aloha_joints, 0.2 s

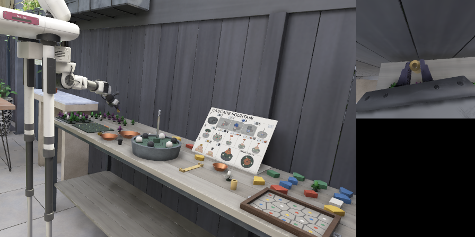R joints -18 82 -97 43 -135 55 70, 930 465 78, 72 12 -68, 16 -99 -1, 23. Torso joints 689. Base. Camera -345 -1460 446, 72 67 -17, 69 -72 11
[-0.316, 1.431, -1.685, 0.743, -2.356, 0.964, 1.228, 0.21, 0.689, 0.000, 0.000, 0.000]

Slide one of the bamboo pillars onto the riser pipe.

[-0.287, 1.497, -1.655, 0.805, -2.315, 1.032, 1.195, 0.00, 0.689, 0.000, 0.000, 0.000]
